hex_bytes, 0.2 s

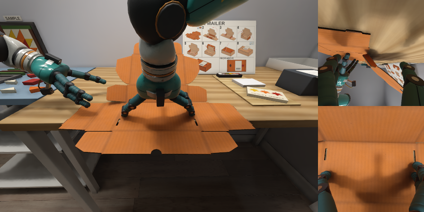R -2 190 268, -1 91 41, 100 -2 7, 126, tips 0 -93 133, 12 92 135, -12 93 134. L -204 147 339, 84 53 10, -12 0 99, 126, tips 0 75 146, 12 -74 147, -12 -74 146. Base. Head 0 32. Camera 998, 0 53 85, 100 0 0

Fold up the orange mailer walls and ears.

800800800800800800000800800800800800800800800800800800800800800800000800800800800800800800800800800800800800800
